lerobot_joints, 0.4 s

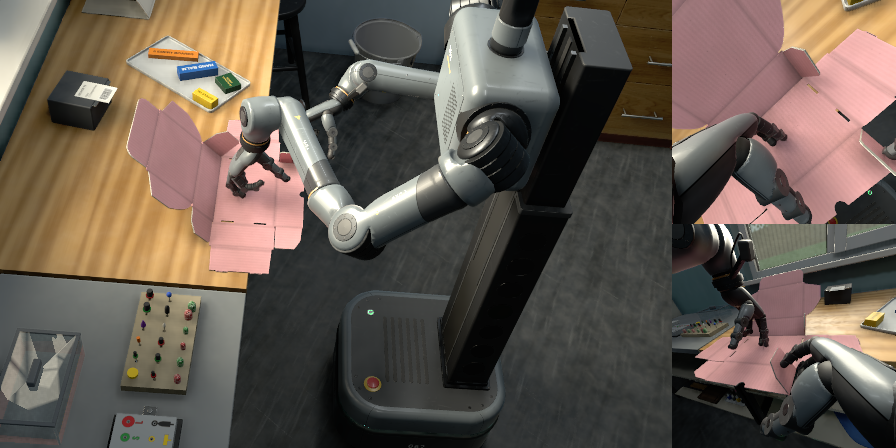R joints -35 16 0 130 61 -56 4, 368 -186 803, 1 74 -68, 100 0 1, 51, tips 17 1 123, 28 92 125, 6 43 75, -13 40 67. L joints 42 13 -57 88 38 -95 63, 479 -59 806, -53 4 -85, -85 6 53, 95, tips 17 11 122, 28 -99 126, 6 -102 124, -12 -32 90. Torso joints 657. Base. Camera 445 1206 2095, -8 -67 -74, -99 -1 11
{"right_j1.pos": -34.7, "right_j2.pos": 15.7, "right_j3.pos": 0.5, "right_j4.pos": 130.1, "right_j5.pos": 61.3, "right_j6.pos": -56.3, "right_j7.pos": 4.5, "right_grip.pos": 53, "right_thumb_x.pos": 17.1, "right_thumb_y.pos": 0.6, "right_thumb_z.pos": 123.4, "right_index_x.pos": 27.7, "right_index_y.pos": 91.8, "right_index_z.pos": 125.1, "right_middle_x.pos": 5.6, "right_middle_y.pos": 43.3, "right_middle_z.pos": 75.5, "right_ring_x.pos": -13.1, "right_ring_y.pos": 40.1, "right_ring_z.pos": 66.8, "left_j1.pos": 42.3, "left_j2.pos": 13.3, "left_j3.pos": -57.0, "left_j4.pos": 88.2, "left_j5.pos": 38.4, "left_j6.pos": -94.7, "left_j7.pos": 62.5, "left_grip.pos": 99, "left_thumb_x.pos": 16.9, "left_thumb_y.pos": 11.1, "left_thumb_z.pos": 122.5, "left_index_x.pos": 28.3, "left_index_y.pos": -98.6, "left_index_z.pos": 125.9, "left_middle_x.pos": 5.6, "left_middle_y.pos": -102.3, "left_middle_z.pos": 123.6, "left_ring_x.pos": -11.9, "left_ring_y.pos": -32.0, "left_ring_z.pos": 89.5, "t1.pos": 657.1, "forward.pos": 0.0, "left.pos": 0.0, "turn_left.pos": 0.0}

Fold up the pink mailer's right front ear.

{"right_j1.pos": -39.4, "right_j2.pos": 16.6, "right_j3.pos": -4.8, "right_j4.pos": 133.2, "right_j5.pos": 54.5, "right_j6.pos": -53.8, "right_j7.pos": 4.0, "right_grip.pos": 52, "right_thumb_x.pos": 17.1, "right_thumb_y.pos": 0.5, "right_thumb_z.pos": 123.4, "right_index_x.pos": 27.5, "right_index_y.pos": 91.5, "right_index_z.pos": 125.3, "right_middle_x.pos": 5.6, "right_middle_y.pos": 43.6, "right_middle_z.pos": 74.8, "right_ring_x.pos": -13.0, "right_ring_y.pos": 40.2, "right_ring_z.pos": 67.1, "left_j1.pos": 42.3, "left_j2.pos": 12.1, "left_j3.pos": -57.0, "left_j4.pos": 84.9, "left_j5.pos": 41.0, "left_j6.pos": -94.7, "left_j7.pos": 61.1, "left_grip.pos": 100, "left_thumb_x.pos": 16.7, "left_thumb_y.pos": 11.1, "left_thumb_z.pos": 122.6, "left_index_x.pos": 29.2, "left_index_y.pos": -110.3, "left_index_z.pos": 122.2, "left_middle_x.pos": 5.6, "left_middle_y.pos": -114.4, "left_middle_z.pos": 121.5, "left_ring_x.pos": -11.8, "left_ring_y.pos": -31.9, "left_ring_z.pos": 89.4, "t1.pos": 655.3, "forward.pos": 0.0, "left.pos": 0.0, "turn_left.pos": 0.0}
